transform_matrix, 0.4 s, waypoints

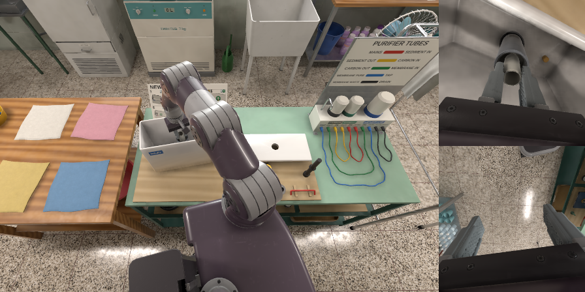R 293 -307 486, 0 0 -100, 0 100 0, 94. L -88 636 216, 1 -1 -100, -98 -18 -1, 27. Base. Head 76 60. Camera -44 67 1033, 12 49 -86, 97 -24 0
right matrix: -1.000 0.000 0.000 0.293 0.000 1.000 -0.001 -0.307 0.000 -0.001 -1.000 0.486; gripper: 0.094
left matrix: 0.175 -0.984 0.011 -0.088 -0.984 -0.175 -0.011 0.636 0.013 -0.008 -1.000 0.216; gripper: 0.027
base: 0.000 0.000 0.000
head: 1.324 1.042

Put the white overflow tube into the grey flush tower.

right matrix: -1.000 0.000 -0.001 0.293 0.000 1.000 0.000 -0.306 0.001 0.000 -1.000 0.487
left matrix: 0.175 -0.985 0.011 -0.088 -0.985 -0.175 -0.011 0.635 0.012 -0.009 -1.000 0.215; gripper: 0.042
